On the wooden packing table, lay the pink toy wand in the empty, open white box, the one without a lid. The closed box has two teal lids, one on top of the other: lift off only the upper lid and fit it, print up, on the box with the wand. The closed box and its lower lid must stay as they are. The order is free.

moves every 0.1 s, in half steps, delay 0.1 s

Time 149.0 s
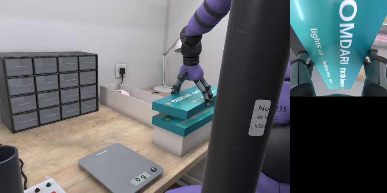C516 R550557448516596522418500557126t519423644i518574645m482574646r482424645e563458364

R455498539500464500500
R456500541501464502500
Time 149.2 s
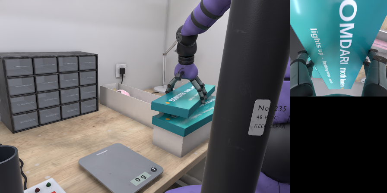C516 R546557451513596523412500548126t519423644i518574645m482574646r482424645e563459367

R455500539501464502500e509520534
R455500539502464499500
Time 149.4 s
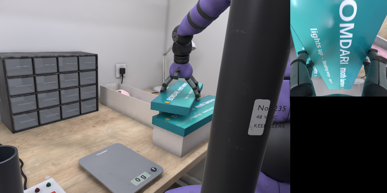C516 R540557457509596525405500532126t519423644i518574645m482574646r482424645e563461371

R456500541502464499500
R455500539501464502500
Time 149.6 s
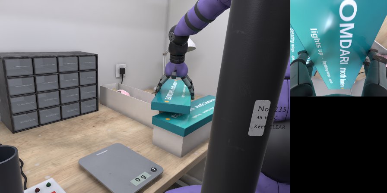C516 R535557461506596526402501519126t519423644i518574645m482574646r482424645e564464375

R456500541501464502500
R456500541500464500500
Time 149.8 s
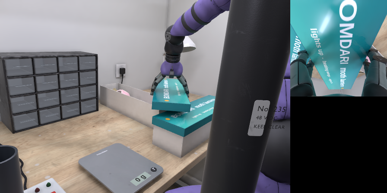C516 R531557465503596527400501509126t519423644i518574645m482574646r482424645e564467380

R455500539500464500500
R455500539501464502500
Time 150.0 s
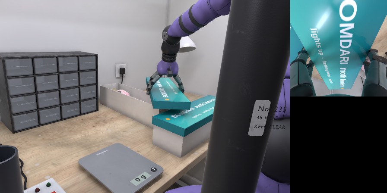C516 R525557470498596527400501491126t519423644i518574645m482574646r482424645e564470384

R455500539501464502500
R456500541500464500500
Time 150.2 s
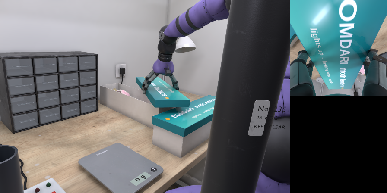C516 R521557474495596526402500481126t519423644i518574645m482574646r482424645e563474389

R456500541501464502500
R456500541501466502500
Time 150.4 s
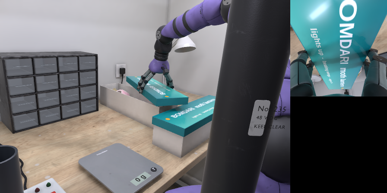C516 R514557479491596525407500464126t519423644i518574645m482574646r482424645e562479394

R455500539502466499500
R456502538502466499500
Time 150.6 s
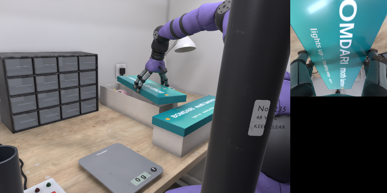C516 R511557483487596524411500454126t519423644i518574645m482574646r482424645e560485399

R464502532501472502500
R472502526501478502500
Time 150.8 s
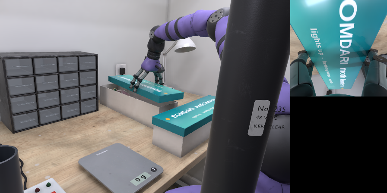C516 R504558488484596522420500440126t519423644i518574645m482574646r482424645e557491403

R481508518500484500500
R488516510500492500500
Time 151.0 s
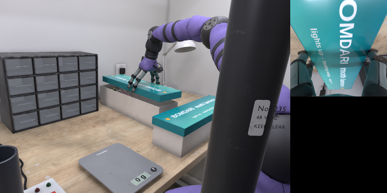C516 R501558491482596520425500434126t519423644i518574645m482574646r482424645e554496406

Rt500509503i500488504
hold
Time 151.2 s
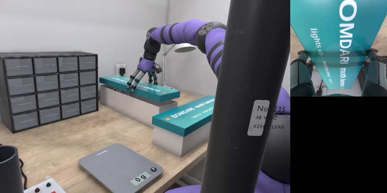C516 R500560492481596519428500431126t519423644i518574646m482574646r482424645e552499407

R500498500501500502500
hold
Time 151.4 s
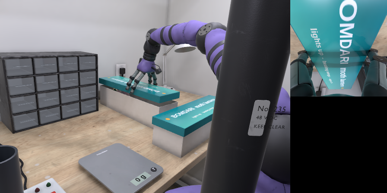C516 R499560492481596519428500431126t519423644i518575645m482574646r482424645e552499407

hold
R502502499
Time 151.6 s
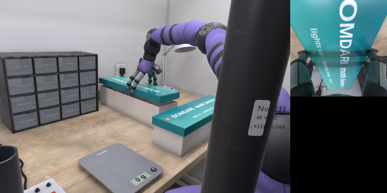C516 R500560492481596520428500431126t519423644i518575645m482574646r482424645e553499407

R502508499503500500500
R503510500
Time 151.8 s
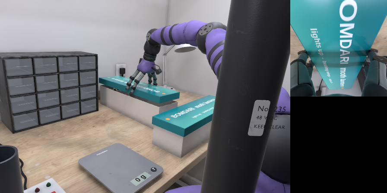C516 R500561492481596520428500431126t519423644i518575645m482574646r482424645e553499407

R502510499
R502514499
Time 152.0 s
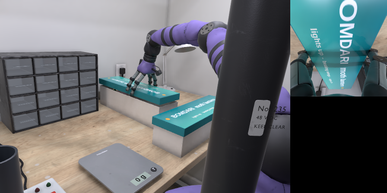C516 R500562492481596521428501431126t519423644i518575645m482574646r482424645e553498407

R500514500
R500514500
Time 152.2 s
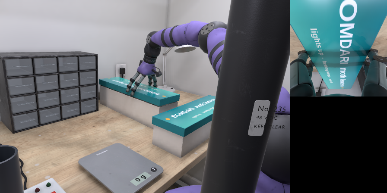C516 R500563492481596521428500431126t519423644i518575645m482574646r482424645e554498407

R500516500
R502518499
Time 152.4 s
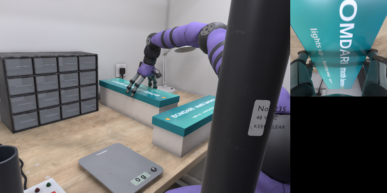C516 R500565492481596521428500431126t519423644i518575645m482574646r482424645e554499408

R502518499
R500516500
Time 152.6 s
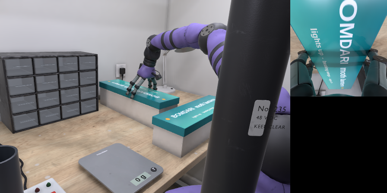C516 R500567492481596521428500431126t519423644i518575645m482574646r482424645e554499408

R500514500
R500512500
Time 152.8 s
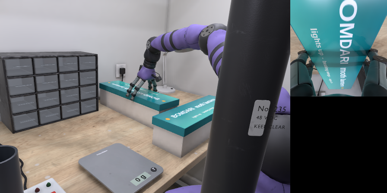C516 R500569492481596521428500431126t519423644i518575645m482574646r482424645e554500408

R500510500
R500508500
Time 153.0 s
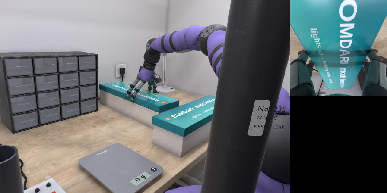C516 R500570492481596521428500431126t519423644i518575645m482574646r482424645e555500408

hold
R502502499
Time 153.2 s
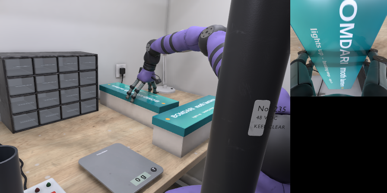C516 R500572492481596521428500431126t519423644i518575645m482574646r482424645e555501409

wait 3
Rt500505502i500494503m500493503r500508503
Rt501500500i500500501m500500501r500500501
Rt500499500i500501500m500501500r500499500
Rt500498500m500501500r500499500
